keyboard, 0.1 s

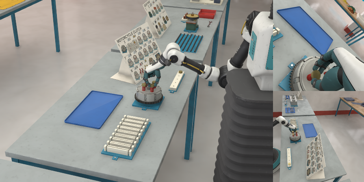R 92 924 1832, 0 100 0, -99 0 13, 16, tips 14 29 124, 24 60 125, 5 61 125, -10 40 59, -21 40 54. Base. Camera 1054, 0 47 88, 100 -1 0

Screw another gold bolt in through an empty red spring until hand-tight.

> f1 e12 x15
